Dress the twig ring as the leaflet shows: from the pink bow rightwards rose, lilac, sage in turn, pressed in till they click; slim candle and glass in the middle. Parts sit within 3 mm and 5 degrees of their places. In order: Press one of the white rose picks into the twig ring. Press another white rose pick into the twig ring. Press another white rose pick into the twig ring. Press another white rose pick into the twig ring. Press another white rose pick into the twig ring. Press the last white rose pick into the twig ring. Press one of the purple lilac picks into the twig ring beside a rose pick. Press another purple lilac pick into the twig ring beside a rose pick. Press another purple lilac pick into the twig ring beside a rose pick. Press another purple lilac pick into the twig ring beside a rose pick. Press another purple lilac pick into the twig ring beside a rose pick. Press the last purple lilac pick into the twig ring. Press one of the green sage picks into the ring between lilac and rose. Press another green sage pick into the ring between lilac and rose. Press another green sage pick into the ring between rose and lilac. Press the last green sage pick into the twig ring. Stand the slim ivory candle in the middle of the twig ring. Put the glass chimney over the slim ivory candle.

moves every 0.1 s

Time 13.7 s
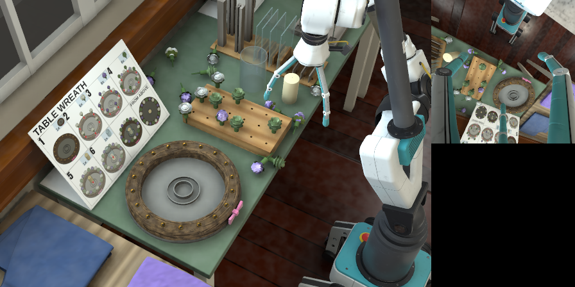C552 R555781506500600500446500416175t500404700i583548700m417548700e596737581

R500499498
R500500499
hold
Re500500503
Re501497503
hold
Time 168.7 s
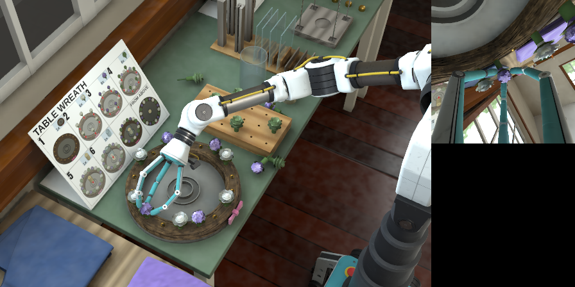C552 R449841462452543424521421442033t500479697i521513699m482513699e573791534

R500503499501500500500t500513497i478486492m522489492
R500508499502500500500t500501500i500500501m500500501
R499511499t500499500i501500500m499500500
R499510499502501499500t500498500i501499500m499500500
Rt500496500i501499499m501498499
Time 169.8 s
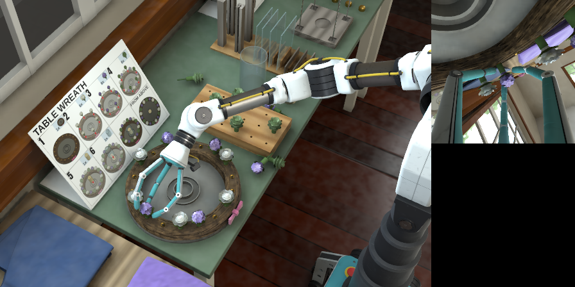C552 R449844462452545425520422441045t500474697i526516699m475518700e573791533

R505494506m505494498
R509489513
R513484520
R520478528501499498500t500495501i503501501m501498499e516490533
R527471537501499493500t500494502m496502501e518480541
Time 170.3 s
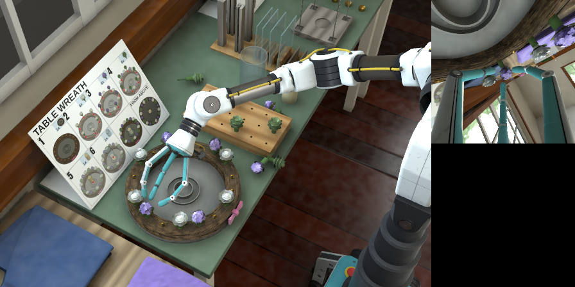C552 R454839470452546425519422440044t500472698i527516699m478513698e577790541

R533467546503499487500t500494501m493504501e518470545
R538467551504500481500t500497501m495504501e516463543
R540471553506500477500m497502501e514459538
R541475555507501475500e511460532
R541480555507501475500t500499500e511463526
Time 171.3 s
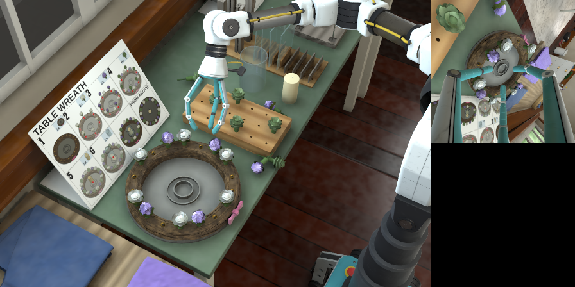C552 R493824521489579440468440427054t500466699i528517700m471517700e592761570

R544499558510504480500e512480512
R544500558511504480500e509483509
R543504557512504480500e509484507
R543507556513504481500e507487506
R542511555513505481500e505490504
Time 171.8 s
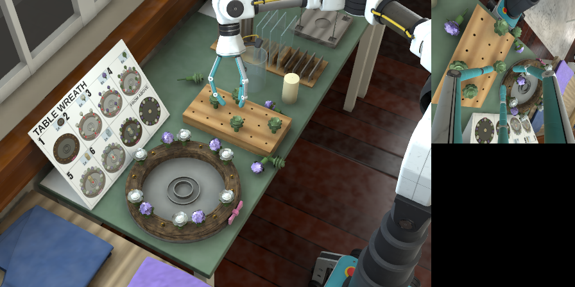C552 R514827548510588454448465422054t500466699i528517700m471517700e598753575

R542514554514506481500
R540518551515506482500
R537522545515505483500
R533527535513504486500
R530532524510503490500
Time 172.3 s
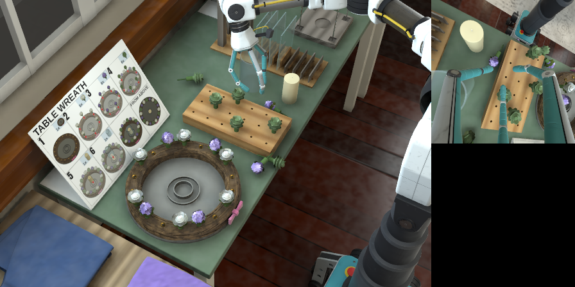C552 R532837569529591470436495423054t500466699i528517700m471517700e600753576

R524533513506502494500e506511501
R518528503
R510520498
hold
hold
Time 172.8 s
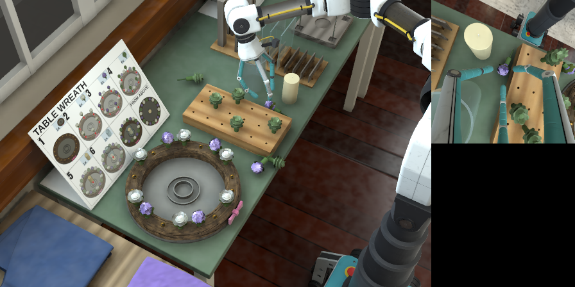C552 R538847572532591473435500424054t500466699i528517700m471517700e603756577

R501499498
R501499498
hold
R502503497502500499500t500501500i498499500m501499500
R504511496504500497500t500506499i492495498m507496498
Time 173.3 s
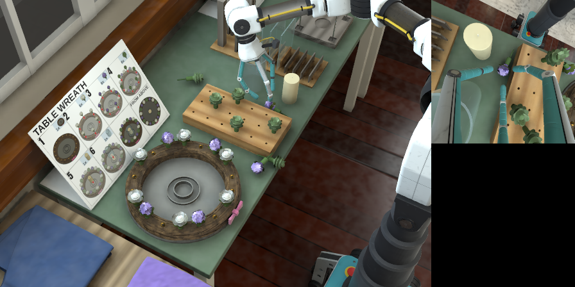C552 R538848571533591474435501424052t500467699i527516700m472516700e603757577

R506518495506500495500t500502500i498498500m502499500
R508521494506501495500t500504499i495497499m505497499
R508520494505501496500t500500501i503502501m499501501
R508517495
R505511496t500503501i497498501m503498501
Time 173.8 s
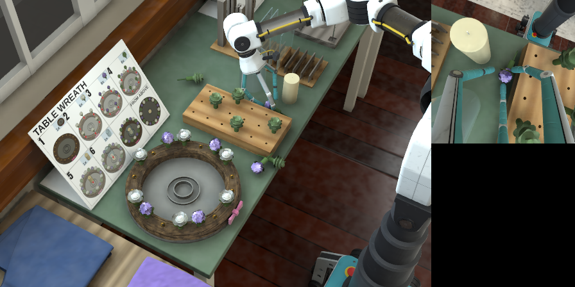C552 R541856570538590479435510425045t500470700i525514699m475514699e601761575

R503505497t500505500i496497500
Rt500506500i495497500m504497500
Rt500506500i499501500m500501500
Rt500505500
Rt500506500
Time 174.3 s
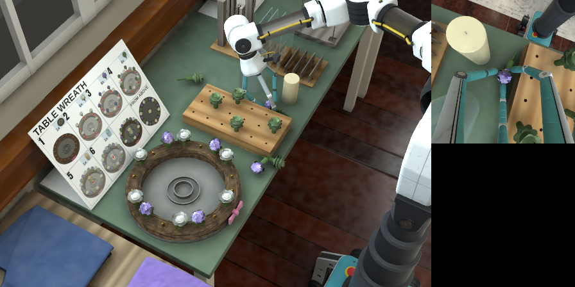C552 R542858570538590479435510425038t500479700i524513700m476514700e602761575

Rt500503499i494497498m506497498
Rt500509497i484491495m515491495
Rt500515494i476486491m523486492
Rt500514495i477487492m521488493
Rt500511496i481490494m516491495
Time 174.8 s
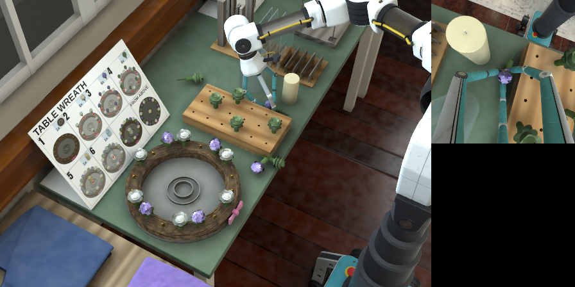C552 R542858570538590479435510425034t500481698i523513699m479512699e602761575

Rt500510497
hold
Rm516492495
R499493500
R495482502
R490467503e491484499
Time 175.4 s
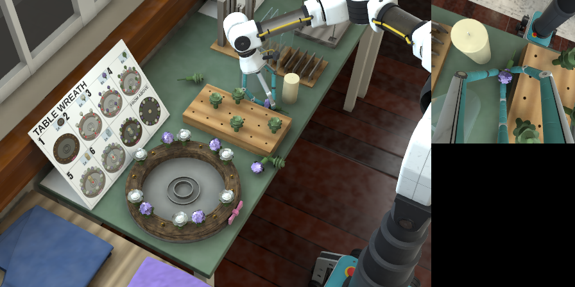C552 R541854571538590480435510425034t500481698i523513699m479512699e602761575

R485453504e488477498
R483446499499498503500e494475501
R482444493495495508500e503476505
R484451481491491516500
R486462468488486524500t500511497i479490494m518491495
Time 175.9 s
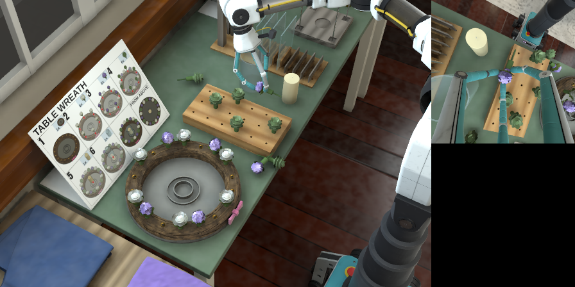C552 R533833567528593476440497420034t500481698i523513699m479512699e602750577

R489475456487483529500t500513496i477488492m520490493
R490485449488482532500t500514495i474487491m522489492
R491491445490483532500t500515495i474486491m524488492
R491494442491484532500e543512511
R491495440494484532500i474487491
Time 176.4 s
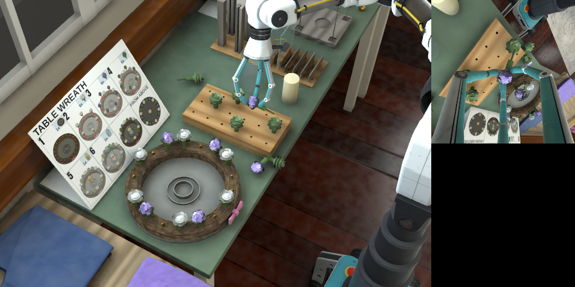C552 R525827544490593464474463411033t500482698i523513699m479513699e621752584

R491496439496485532500
R491497438498485532500
R490497437499486532500
R490497437501487532500
R490497437502488533500
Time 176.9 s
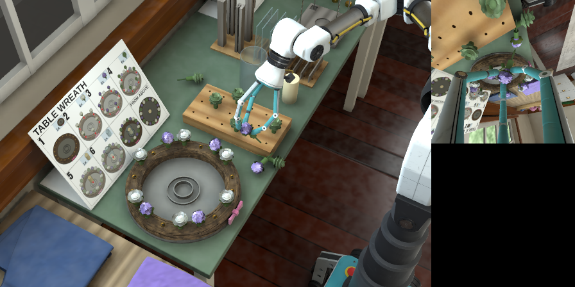C552 R519826520460582459510459409033t500482698i523513699m479513699e632761585

R491497437504488534500
R491498438506489535500
R491499439508490535500
R491501442509492536500
R493504449509494532500
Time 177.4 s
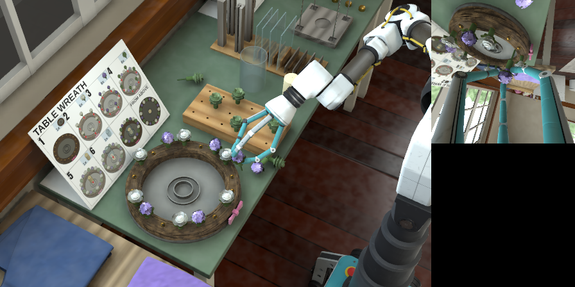C552 R512824491428554457543486411033t500482698i523513699m479513699e636783578

R494510459508497525500
R496514472506499517500
R497519484
R499517493501500504500t501508498i480492494m517492495
R499510497
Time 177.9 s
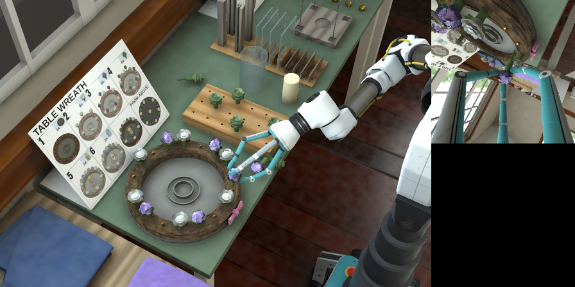C552 R510829482420543458546500411033t500482698i523513699m479513699e639802566

Ri479491494
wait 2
Rt501511497i476489492m521491493
R500501500498500499500t501518494i468484487m529486489
R499503502496500498500t501519494i466484487m531485488
R499504504494500497500t501519494
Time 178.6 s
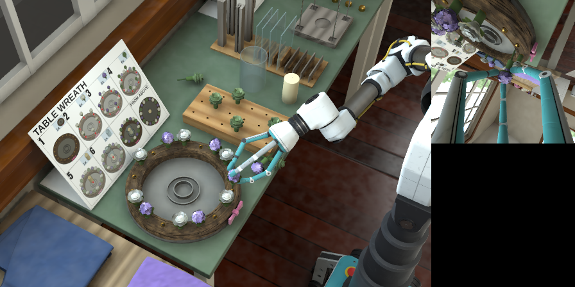C552 R509831482420542457546498411033t500482698i523513699m479513699e640802566

R498505504494500497500t501518494
R499506502t501518494i466483486
R500506500498500499500t501518494
R501506499
R500506498
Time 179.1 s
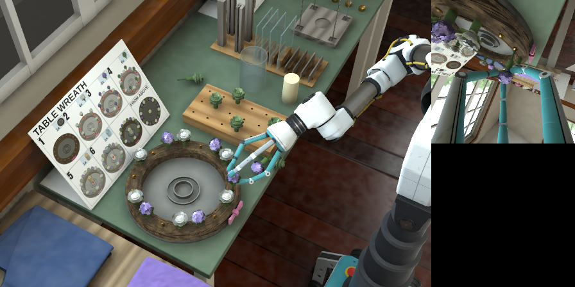C552 R509833483421542455546492412033t500483698i523513699m479513699e641802566

R500506498
R500506498
R500506499
R500506499
R500506499
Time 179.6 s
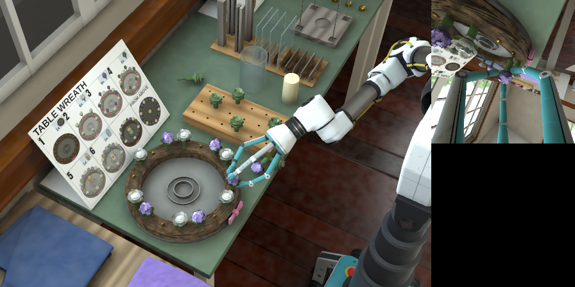C552 R509836483421542455546491412033t500483698i523513699m479513699e641803565

R500506499
R501506499
R501506499
R501506498
R500506498
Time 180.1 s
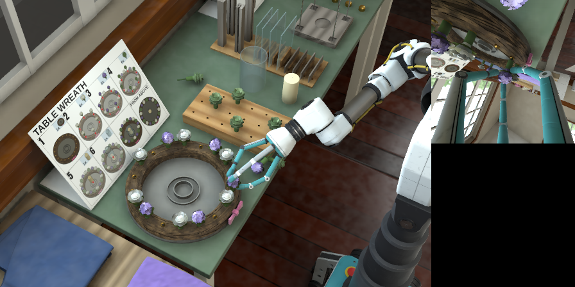C552 R509839483421542455546492412033t500483698i523513699m479513699e642805564

R500507499t501517495i465484486m531485488
R500507499
R501507499t501521493i462482484m535483485
R501508498t501524491i459479481m540482482
R501510498t501527489i456476478m544481479
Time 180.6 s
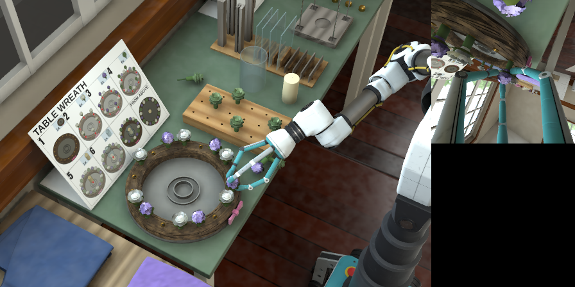C552 R509841483421541455546492412032t500482698i521513699m478511699e643806563

R501512498t501527490
R501512498t501526490m546482479
Rt500529488i461475481m542478481
R499500499500500500500
R500499498500500499500
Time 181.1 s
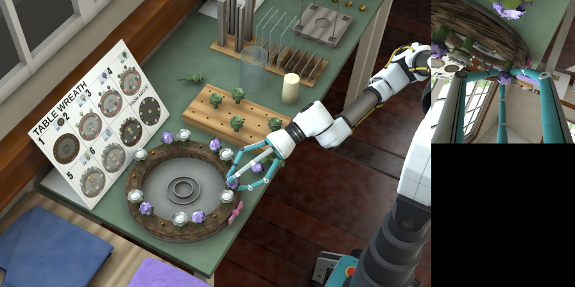C552 R509842483420540455546492412032t500483698i519514699m476511699e643806563

hold
hold
hold
hold
R500499499
hold
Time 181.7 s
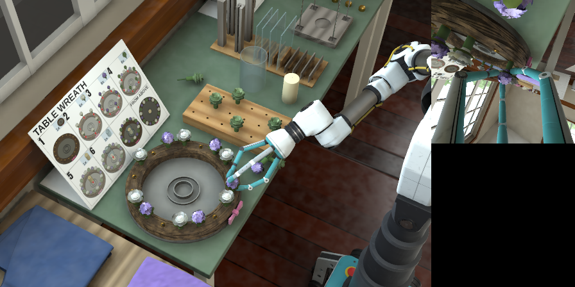C552 R509841484421541454546492412032t500483697i521514699m478511699e643806563

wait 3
R500500498t500516495i476485492m524487492
R501500497501500499500t500501500i498499500m502499500
Rt500499500i501500500m499500500
Rt500499500i501501500m499501500
R501500497t500499499i501502499m499501499
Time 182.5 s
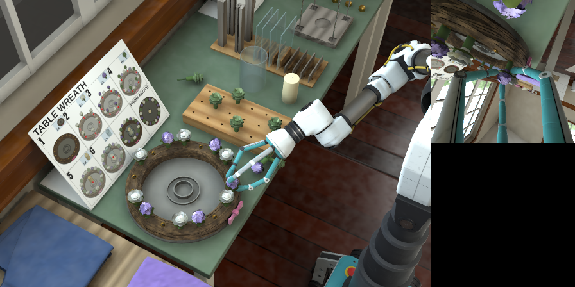C552 R509842483421541455546492412037t500481698i522514700m475512700e642805564

Rt500499500i502502500m499501500
Rt500492500i504502500m497504500
Rt500489501i503500500m497505500
Rt500490501
R500499499t500496501i501499500m500501500
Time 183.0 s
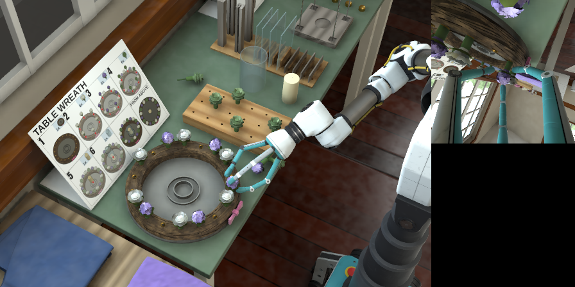C552 R509842483421542455546492412049t500471698i526516699m472516699e643805564

Rt500500501m502499500
hold
R504497501
R510492505
R516487510502500496500
R519484514506500490500
